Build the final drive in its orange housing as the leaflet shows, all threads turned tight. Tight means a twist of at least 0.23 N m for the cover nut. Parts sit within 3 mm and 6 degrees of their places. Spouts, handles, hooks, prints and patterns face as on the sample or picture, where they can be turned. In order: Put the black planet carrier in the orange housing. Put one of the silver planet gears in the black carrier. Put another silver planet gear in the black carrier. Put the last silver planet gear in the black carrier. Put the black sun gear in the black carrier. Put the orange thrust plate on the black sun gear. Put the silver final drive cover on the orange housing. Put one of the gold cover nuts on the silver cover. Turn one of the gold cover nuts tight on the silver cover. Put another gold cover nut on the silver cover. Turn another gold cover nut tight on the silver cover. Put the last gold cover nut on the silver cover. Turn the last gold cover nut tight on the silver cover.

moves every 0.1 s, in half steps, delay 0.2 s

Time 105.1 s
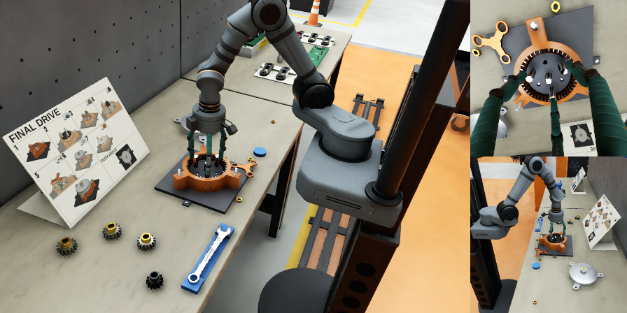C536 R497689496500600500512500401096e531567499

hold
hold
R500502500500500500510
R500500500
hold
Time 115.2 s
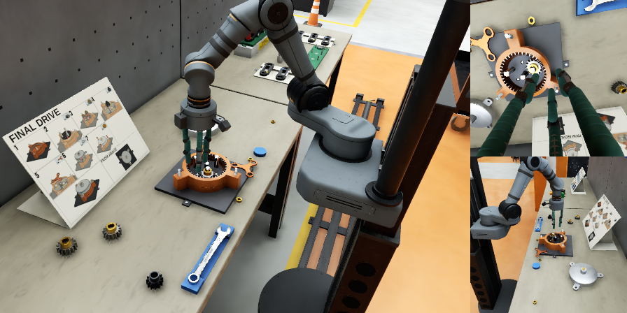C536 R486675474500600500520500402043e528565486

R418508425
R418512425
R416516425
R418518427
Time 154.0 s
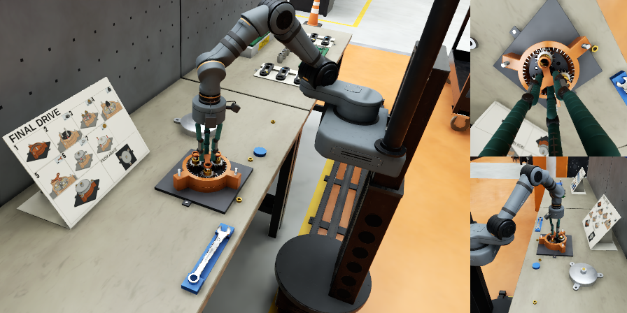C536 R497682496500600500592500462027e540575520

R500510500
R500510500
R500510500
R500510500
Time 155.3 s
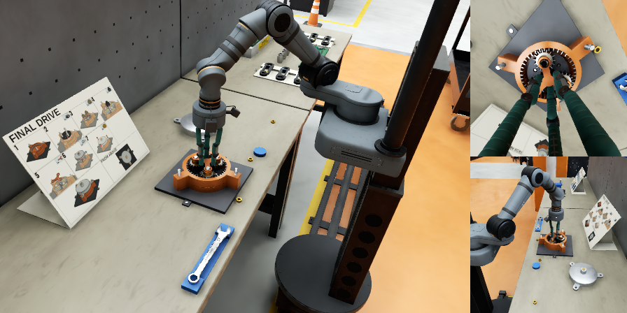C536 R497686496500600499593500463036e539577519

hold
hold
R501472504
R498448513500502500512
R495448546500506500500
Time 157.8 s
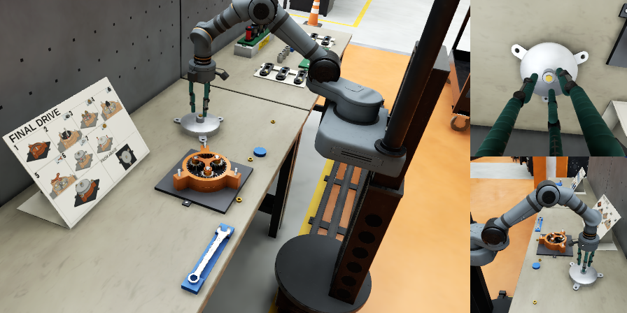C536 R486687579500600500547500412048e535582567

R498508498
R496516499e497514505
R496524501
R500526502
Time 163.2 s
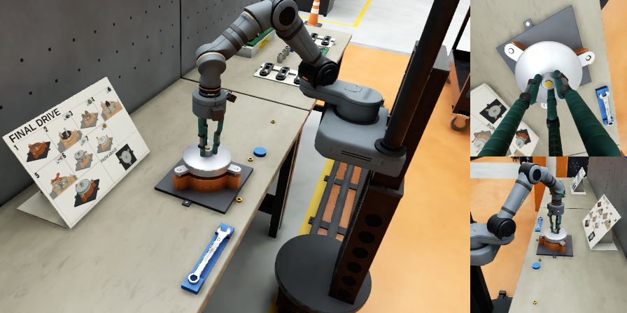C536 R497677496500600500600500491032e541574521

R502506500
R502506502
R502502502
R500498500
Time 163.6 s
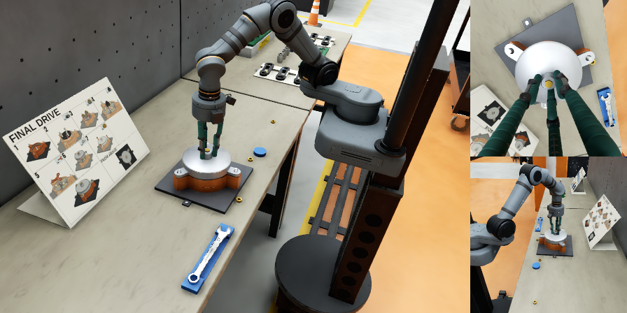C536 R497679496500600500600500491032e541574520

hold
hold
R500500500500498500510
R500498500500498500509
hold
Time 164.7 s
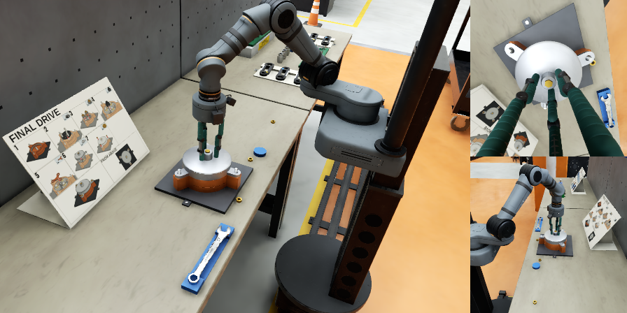C536 R497679496500600500600500492042e541574520

R504448497500502500487
R518438476500506500500
R537446452500508500500
R554476434502512500500
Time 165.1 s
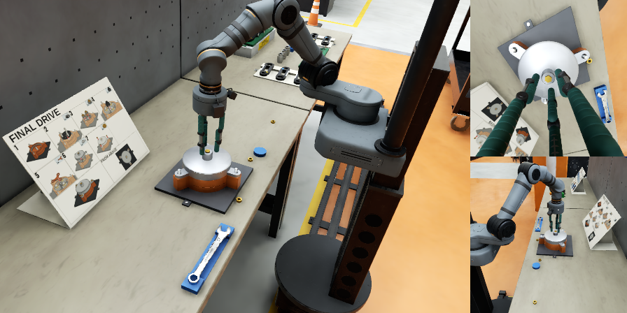C536 R498670494500600499599500489036e544570521

R565508430502516500500
R571534437500516500500
R571550447500516498500
R565566458500516498500
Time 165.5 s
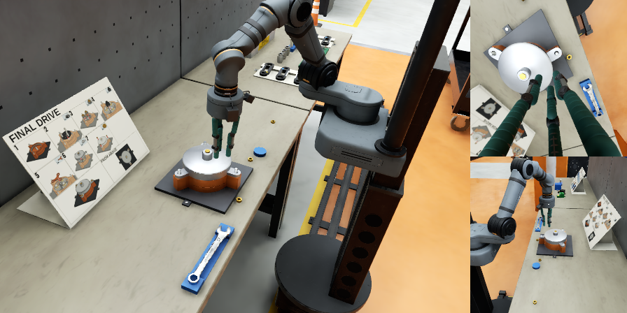C536 R512670479499600500598501479029e551568513

R556576466498516500500
R544586477498518500500
R534590485498516498500
R519578492498514498500
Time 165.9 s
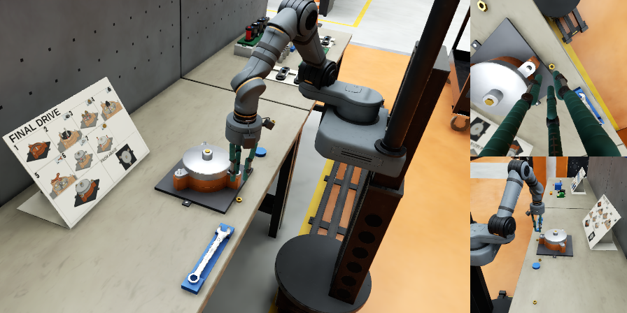C536 R524687472499600501594501467029e553573504

R507556496500510500500
R502528500e497520495
R500508500
hold
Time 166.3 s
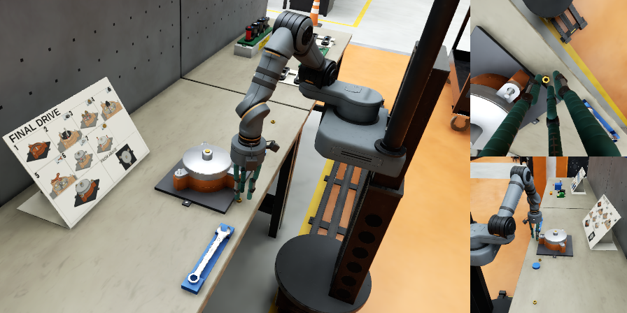C536 R527700470500600501592500460029e550580499

hold
hold
hold
R500502500
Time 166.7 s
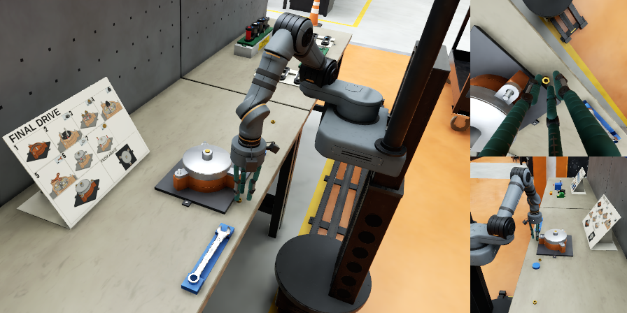C536 R527700471500600501592500460029e550580500

R500506498498496500500
R498510498
R500512500500498500500
R500512500
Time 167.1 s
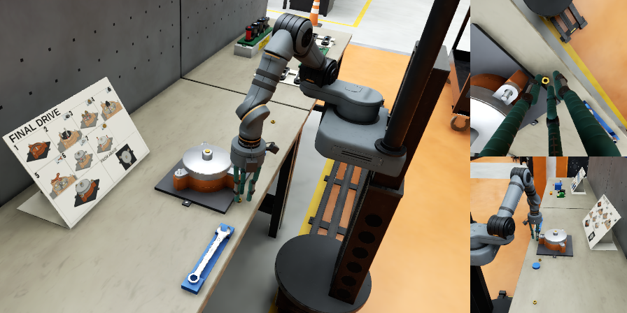C536 R527701471500600500592500462029e550581500

R500510498
R500510500
R500510500500500500490
R500508500
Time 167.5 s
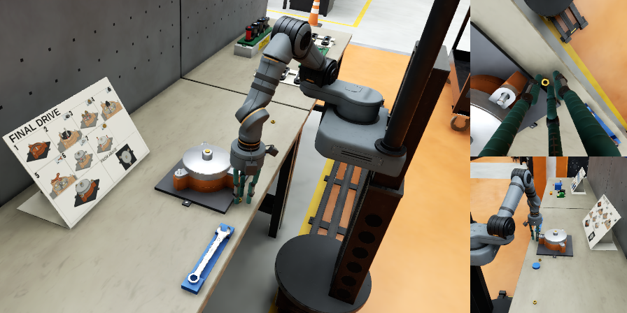C536 R527703470500600500593500462029e549583499

hold
hold
hold
hold
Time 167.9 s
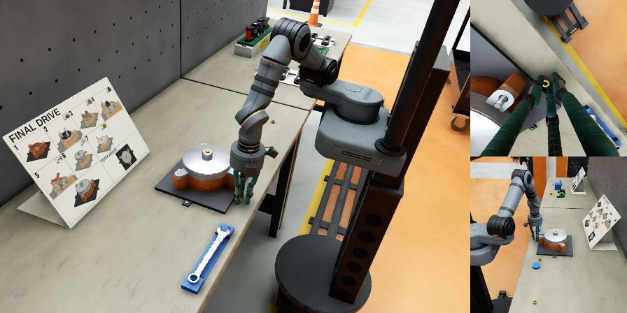C536 R527704470500600500593500462021e549583498

hold
R516500491
R529498484
R524498487
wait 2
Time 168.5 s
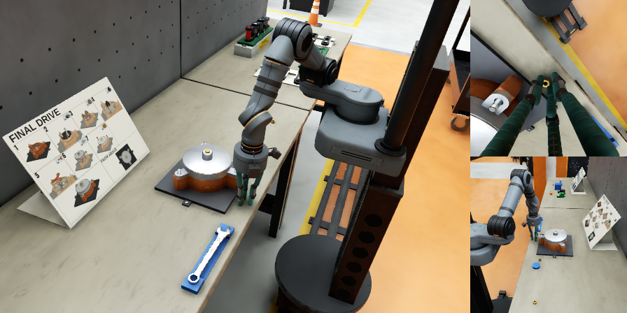C536 R531704468499600500593500462021e552582496

hold
hold
R500500500500500500510
hold
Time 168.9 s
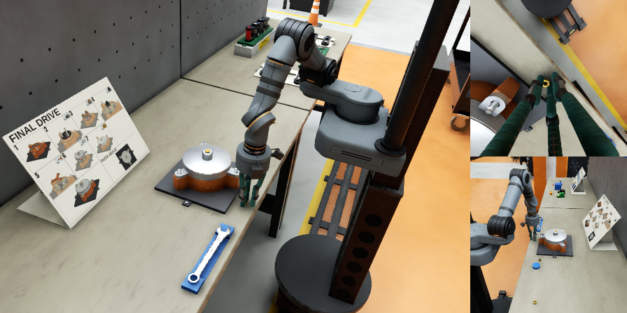C536 R531704468500600500593500462021e552582496

hold
hold
R500500500500496500500
R492500502500478500500
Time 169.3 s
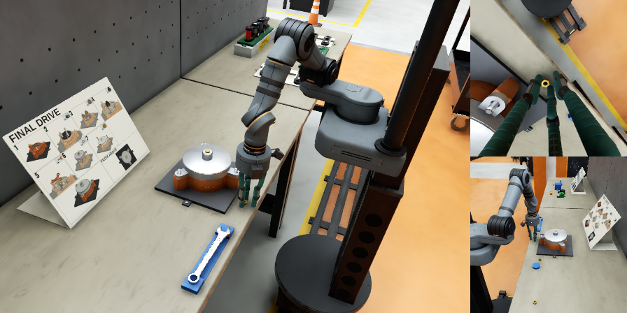C536 R531704468500600500593500462031e552583496

R487498505500458500500
R489498504500436500500
R495498503500426500500
R496498501500452500500
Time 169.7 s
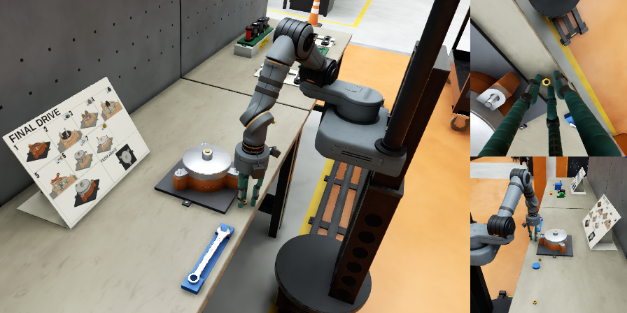C536 R529704469500600500599500484031e550582497

R498498500500482500500
R500500500
hold
hold
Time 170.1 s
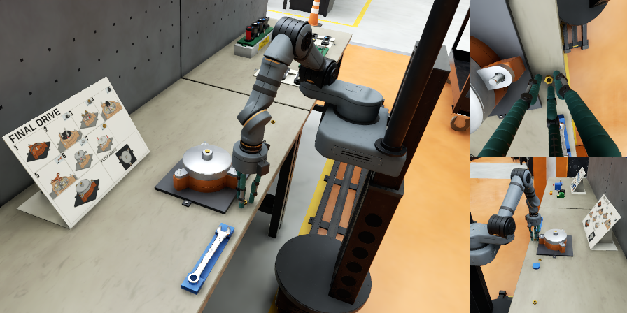C536 R528703469500600500599500514031e550582497

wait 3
R500502500
R500504500
R500506500500500500481
hold
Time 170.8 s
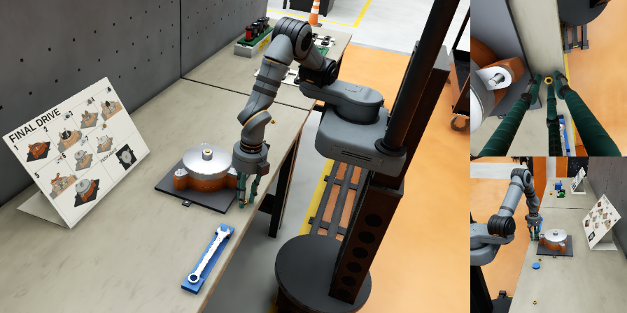C536 R529704469500600500599500514031e550582497

R500502500
hold
hold
hold
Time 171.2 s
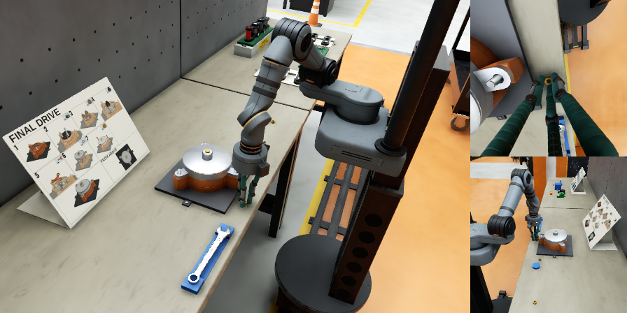C536 R529705469500600500599500514016e550583497

hold
hold
R500476500
R500448500
R500424502502498500500
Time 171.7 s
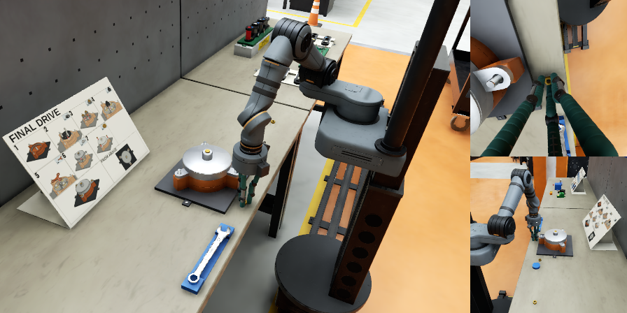C536 R529704469500600500599500514016e550581497

R497412507502496500500
R489410518502494500500
R485418536500492498500
R475448558500490498500
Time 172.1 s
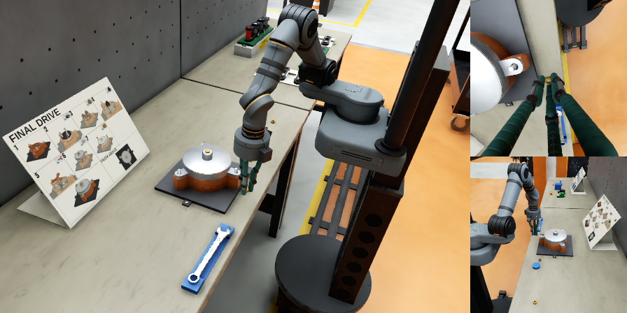C536 R528687470499600500599501516016e555571505

R468482572502490500500
R471512559502492500500
R481526537
R491520518502498502500
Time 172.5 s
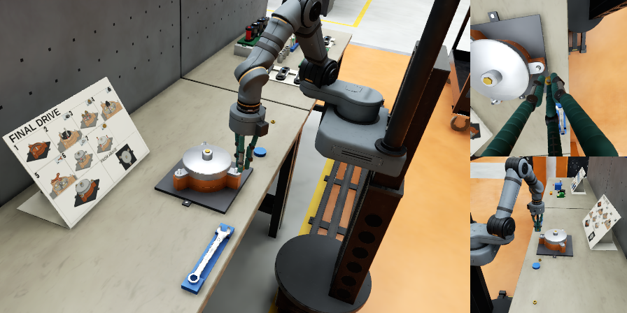C536 R522678482500600499597500523016e554567515

R497508507500498502500
hold
hold
hold
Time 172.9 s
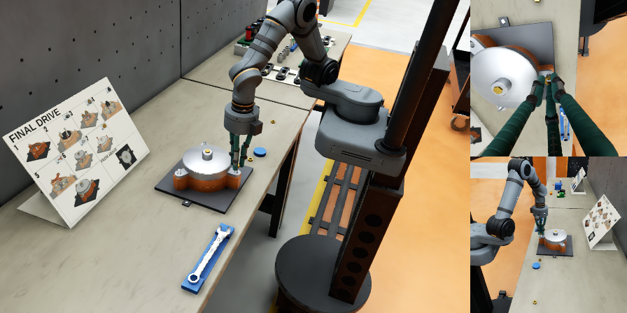C536 R521682486500600500597500525016e553568516

hold
R500498498
R500500498
R500500498
hold
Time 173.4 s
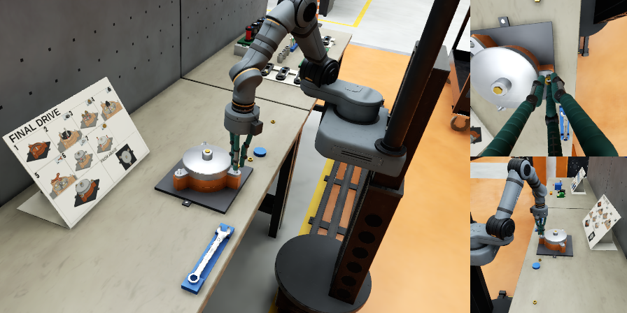C536 R521681486500600500597500525016e553568515

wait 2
R500502500
R500506500
R500508500
R500510500
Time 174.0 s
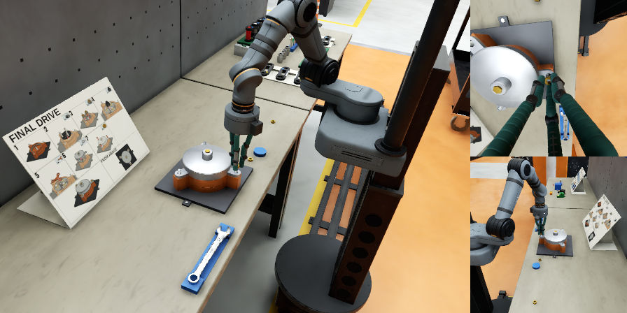C536 R521682486500600500597500525016e553568515

R500510500
R500512500
R500512500
R500508500
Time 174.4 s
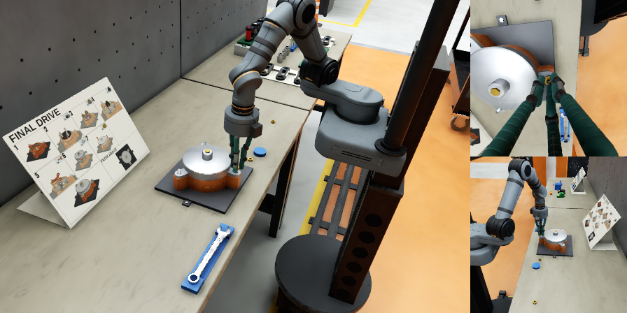C536 R521684486500600500597500525016e552569514

hold
hold
R500502498500544500500
R500502498500586500500
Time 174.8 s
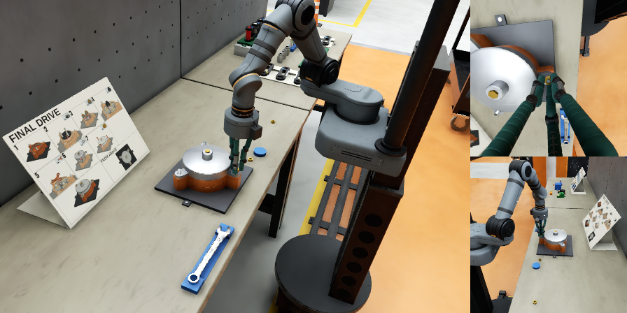C536 R521685486500600500597500525016e552570514

R500502498500602498500
R500502498500604498500e501510506
R500502498500604500500
R500502498498598500510
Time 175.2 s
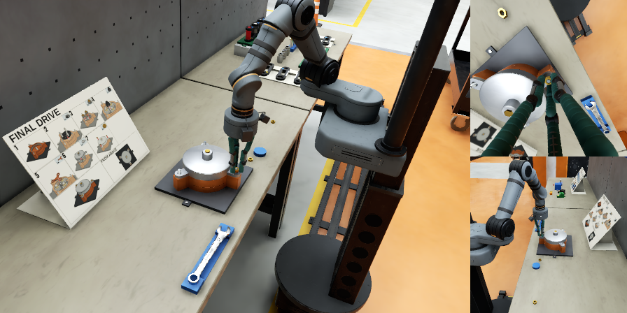C536 R521685486500600501590500456016e552571514

R500502498498560500504
R500502498500520500500
hold
R500498500
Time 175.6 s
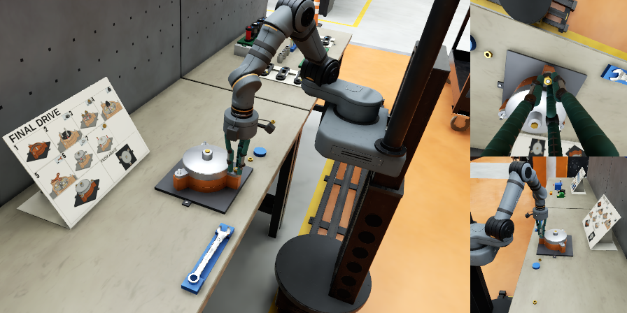C536 R521685485500600500560500420020e552571515

R500488502
R500480502500492500500
R500486500500456500500
R500496498500416500494
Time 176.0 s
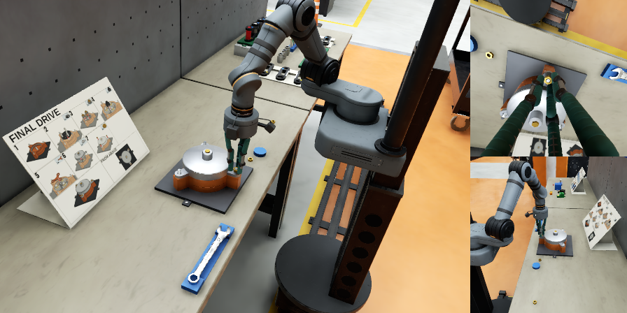C536 R521683486500600500562500421020e553570515

R500500500500398500500
R500500500500396500500
R500500500500396500500
R500500500500396500500
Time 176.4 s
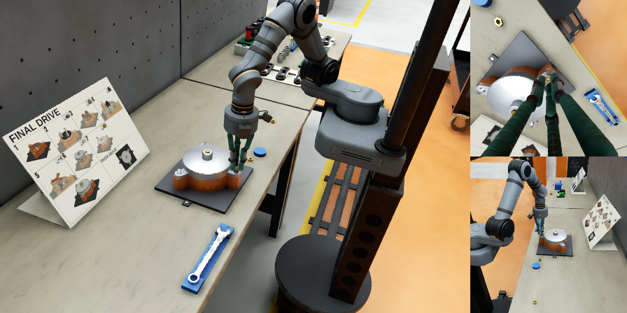C536 R521683486500600500598500480014e553569515

R500500500500394500500
R500500500500394502500
R500500500500396502500
R500500500500394500500
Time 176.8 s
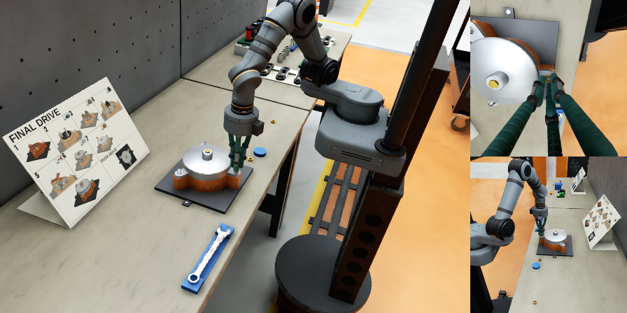C536 R521683486500600500583500556014e553569515

R498500500500394500500
R500500500500396500500
R500500500500396500500
R500502500500402502500
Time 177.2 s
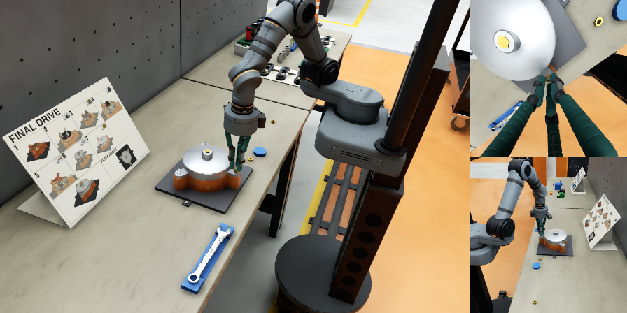C536 R521683486500600500517500598014e553569515

R500510500500438502500
R500514500
R500510500500498500500
R500510500
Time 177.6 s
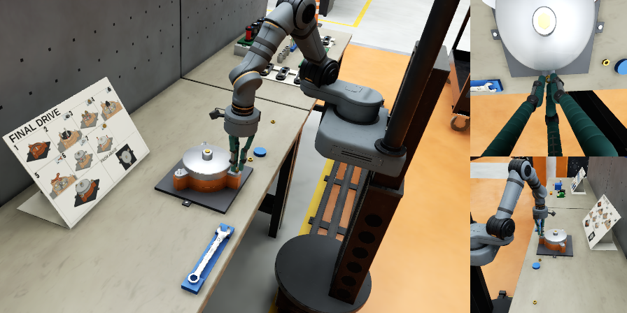C536 R521684486500600500471500596014e552569514

hold
hold
R500510500500550498500
R500510500500600498500
R500510500500618498500
